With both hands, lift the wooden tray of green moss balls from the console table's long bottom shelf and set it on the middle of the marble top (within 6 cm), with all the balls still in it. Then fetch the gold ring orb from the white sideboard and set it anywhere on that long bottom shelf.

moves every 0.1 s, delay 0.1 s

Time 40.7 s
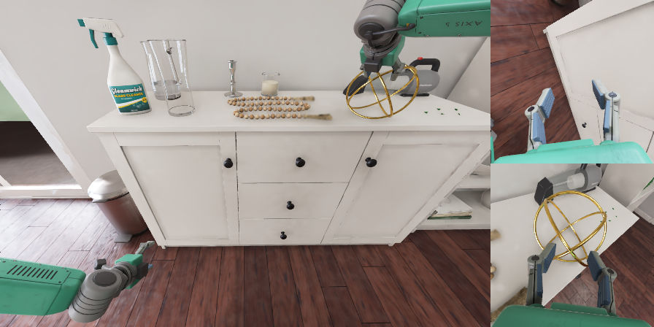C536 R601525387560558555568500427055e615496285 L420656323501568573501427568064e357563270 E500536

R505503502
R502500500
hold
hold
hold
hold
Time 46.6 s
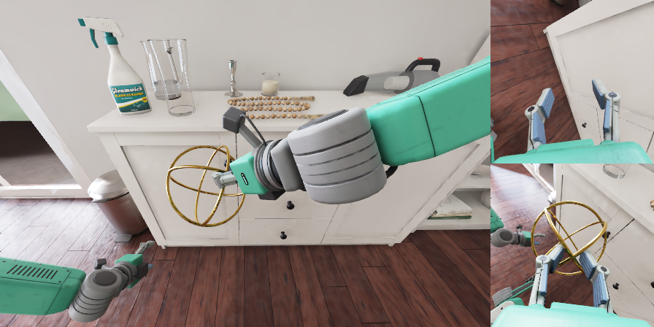C536 R494560314443558558571500570028e605502294 L420656323501568573501427568064e357563270 E500536

R509551497
R509551498500500501500
R509551497e504546511
R510550498e506547508
R510550498e504547504
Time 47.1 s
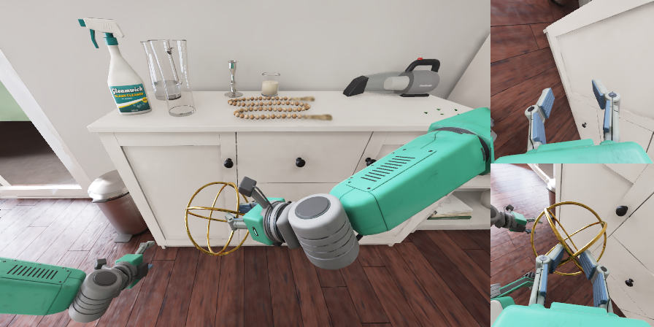C536 R498590313443558558571500570028e605526303 L420656323501568573501427568064e358563270 E500536

R509551497e504546502
R509551497e505544499 Le500500500
R509550498e507542497
R509551498e505540495
R509551498e505539493
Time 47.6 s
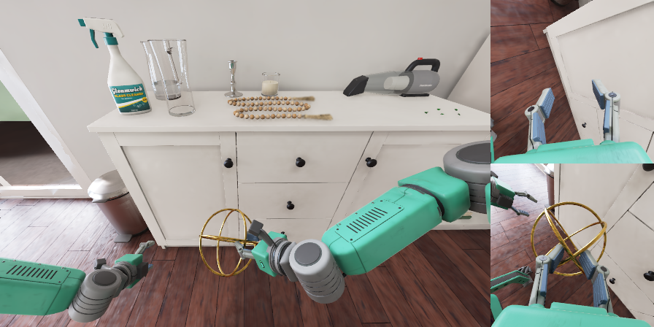C536 R503619312443558558571500571028e608550303 L420656323501568573501427568064e357563270 E500536

R509550498e506539490
R510551497
R510550497
R509550498e501534487
R509550498e501535485
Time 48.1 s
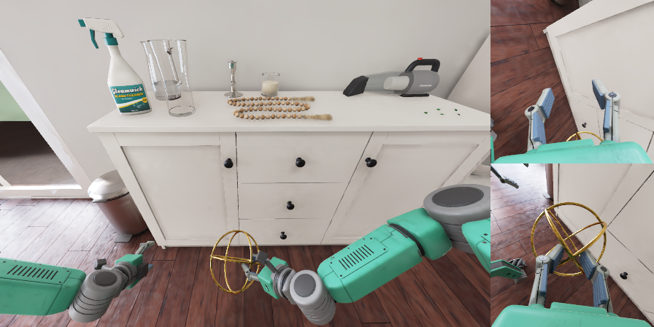C536 R507648311442558558571500571028e609571298 L420656323501568573501427568064e357563270 E500536

R509549498e499533485
R508543498e498527487
R507534498e497521489
R505523499e498514492
R503513499e499509495
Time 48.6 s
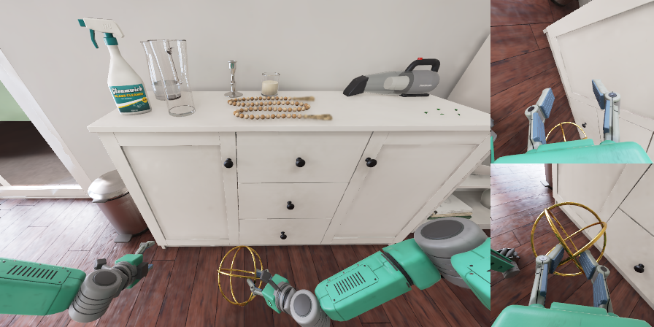C536 R511672311443558558571500571028e608588290 L420656323501568573501427568064e357563270 E500536

Re500504498
hold
R500497500
hold
hold
hold
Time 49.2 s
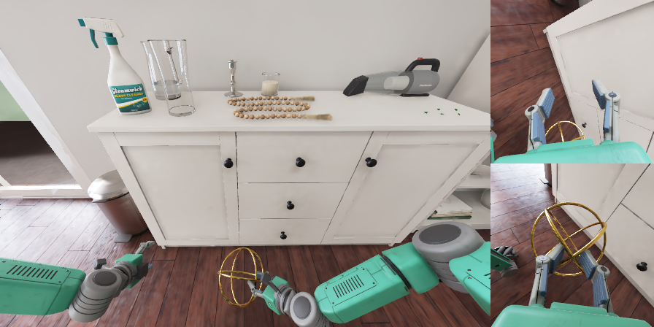C536 R512674311443559558571500570028e608590289 L420656323501568573501427568064e357563270 E500536

hold
R500498500
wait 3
B500500499
B499498494
B498496487
B497494480
B496492474
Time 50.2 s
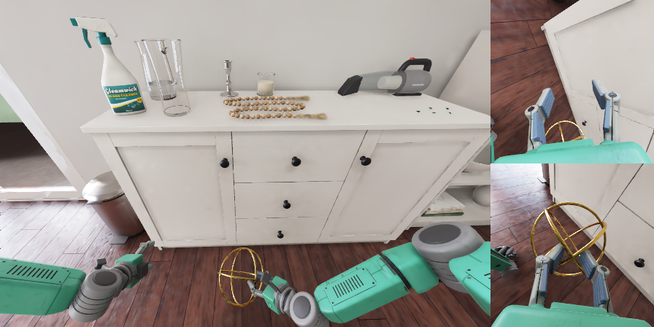C536 R512674311443559558571500570028e607590290 L420656323502568573501427568064e357563269 E500536

B495490467
B493488461
B492486455
B492485449
B491484443
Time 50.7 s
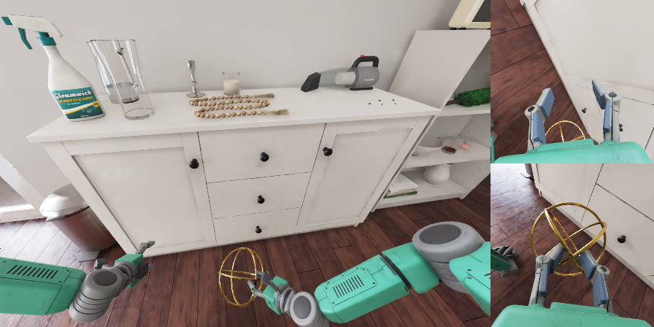C536 R512674311443559558571500570028e606590292 L420656323501568573501427568064e356563268 E500536

B490482438
B489481434
B488480430
B487478427
B487477424
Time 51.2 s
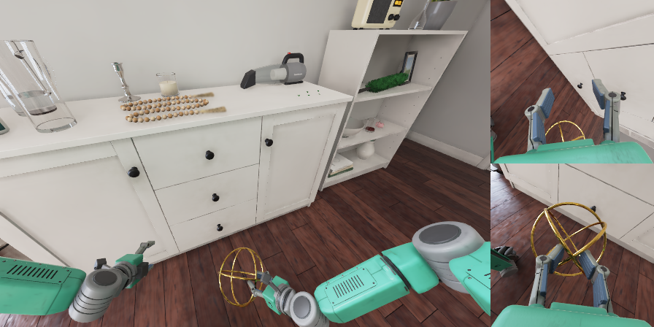C536 R512675311443559558571500570028e605590293 L420656323501568573501427568064e355563266 E500536

B487477421
B486477418
B485476417
B485476417
B485476416
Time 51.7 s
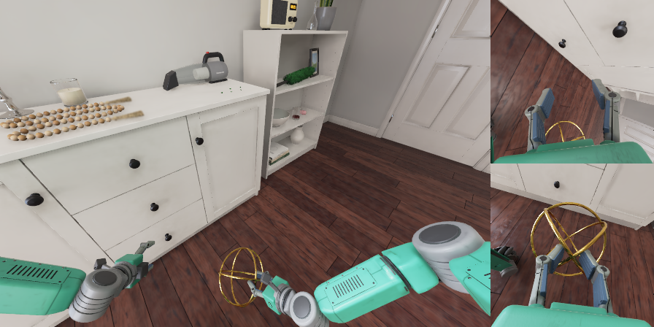C536 R512675311443559558571500570028e604590293 L420656323501568573501427568064e354563266 E500536

B486476415
B486476417
B486476418
B486476420
B487477423
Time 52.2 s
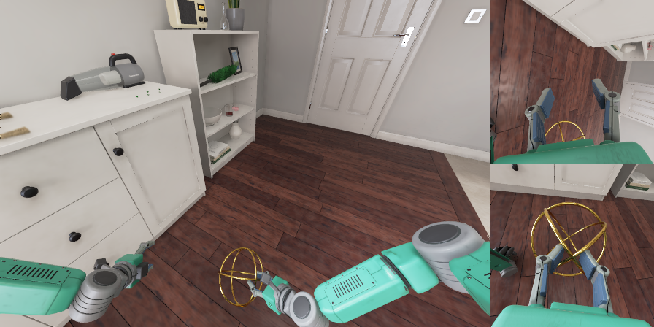C536 R512675311443559558571500570028e604590293 L420656323501568573501427568064e354563266 E500536

B487478425
B488480429
B489481433
B489482437
B490483442
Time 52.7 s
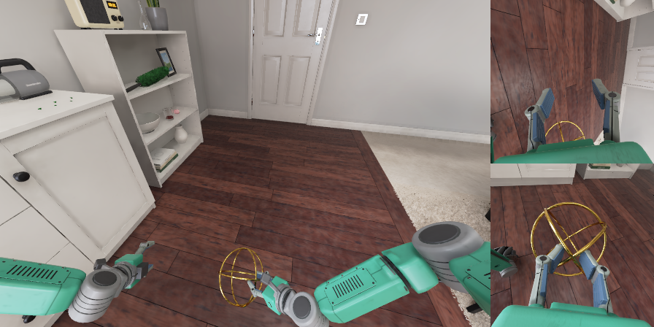C536 R511675311443559557571500570028e605590292 L420656323501568573501427568064e355563267 E500536

B491484448
B492486453
B493488458
B495490465
B496492472
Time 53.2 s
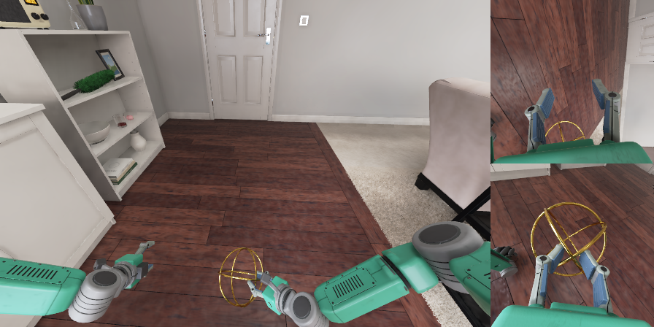C536 R511675311443558558571500570028e606590291 L420656323501568573501427568064e356563268 E500536

B497493478
B497495484
B498498492
B500499496
B502499494
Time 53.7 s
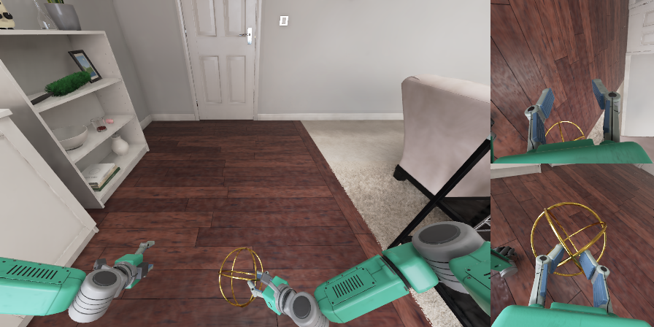C536 R511675311443558558571500571028e607590290 L419656323501568573501427568064e357563270 E500536

B504498489
B506497482
B508496474
B510495467
B512494461
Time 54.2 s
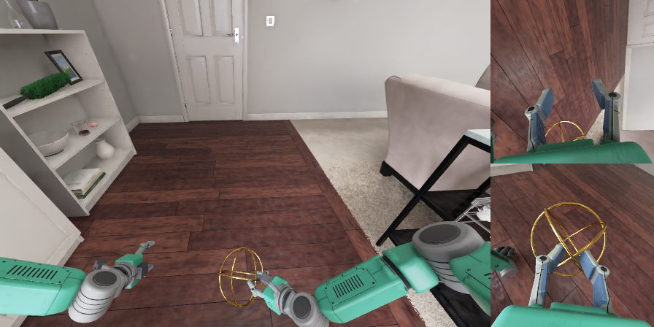C536 R512675311443559558571500570028e607590290 L420656323501568573501427568064e357563268 E500536

B513492455
B515491450
B517491444
B518490439
B519489434
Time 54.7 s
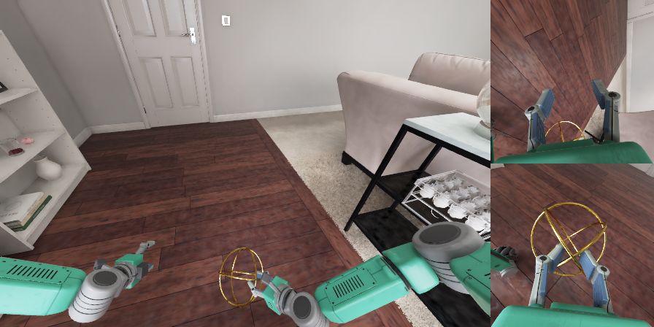C536 R512675311443559558571500570028e606590291 L420656323501568573501427568064e356563265 E500536

B520488430
R501498500 B521487427
B522487424
B523487421
B524486419
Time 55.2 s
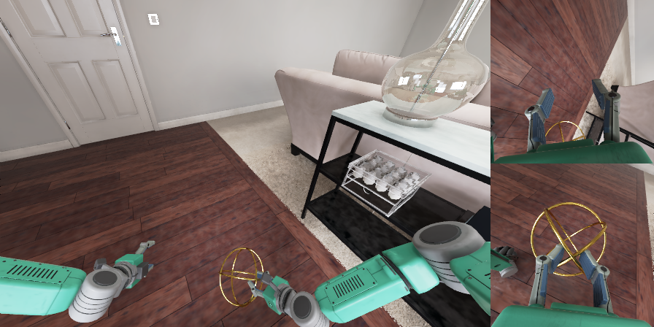C536 R512675311443559558571500570028e605590291 L420656323501568573501427568064e355563264 E500536

B524485417
B524485416
B524485416
B525486416
B524486417
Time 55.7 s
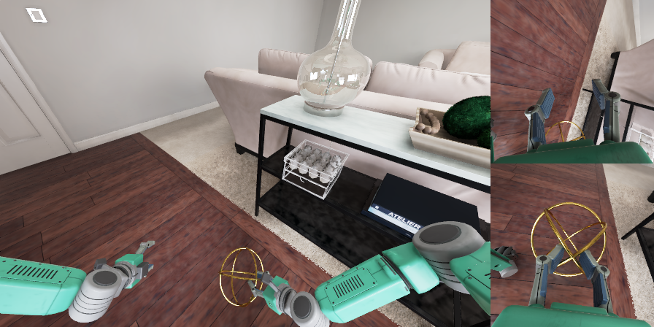C536 R512674311443559558571500570028e605590291 L420656323501568573501427568064e355563264 E500536

B524486419
B523486421
B522486423
B521487426
B521488429
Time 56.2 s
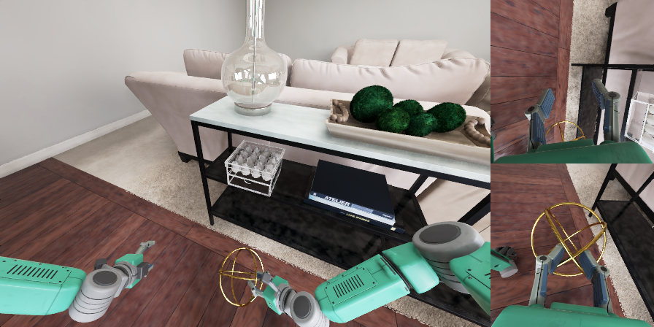C536 R512674311443559558571500570028e605590291 L420656323501568573501427568064e355563265 E500536

B520489434
B518490438
B516491443
B515491448
B514492454
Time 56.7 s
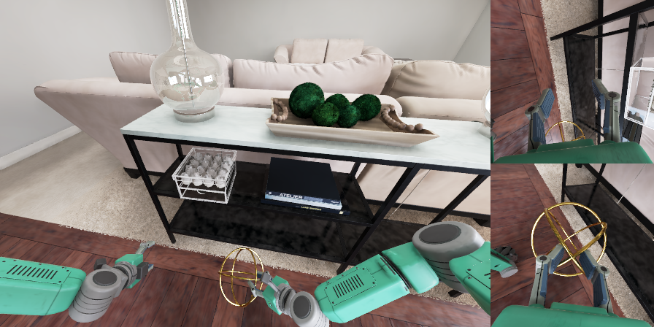C536 R512675311443559558571500570028e606590291 L420656323501568573501427568064e356563266 E500536

B512494460
B510495466
B508496472
B506497479
B504498486
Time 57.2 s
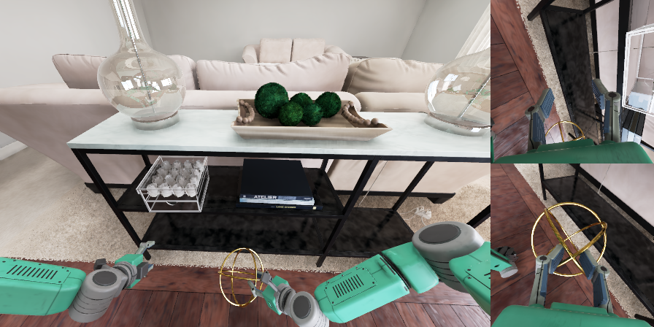C536 R511675311443559557571500570028e607590290 L420656323501568573501427568064e356563268 E500536

B502498493
hold
hold
hold
R501498500
R503499503501502501500
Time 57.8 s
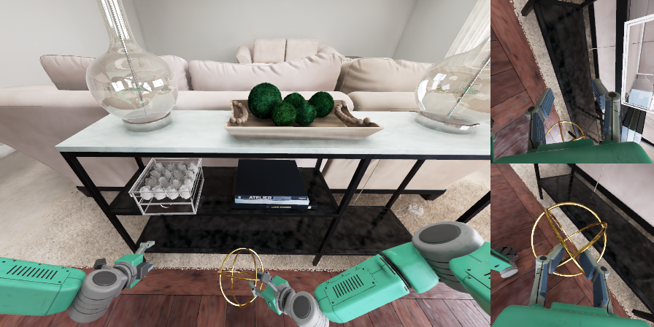C536 R512675311443559558571500570028e608590289 L420656323501568573501427568064e357563270 E500536

R507500508502504501500
R513502516503506502500
R519503524504509503500
R525505532506513503500
R529506538506516503500e504511490
